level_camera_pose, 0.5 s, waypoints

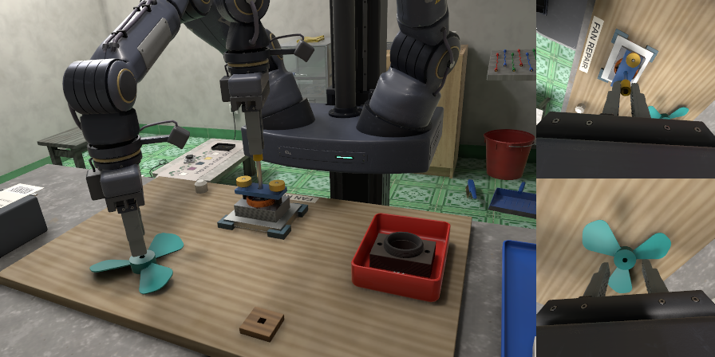R -223 316 549, 0 100 -1, 31 -1 -95, 48. L -40 229 673, 0 100 0, -11 0 -99, 15. Base. Camera 386, -4 40 92, 100 9 0
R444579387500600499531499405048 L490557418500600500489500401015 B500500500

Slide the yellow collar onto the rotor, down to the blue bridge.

R444584387 L490569418500600500489500401000
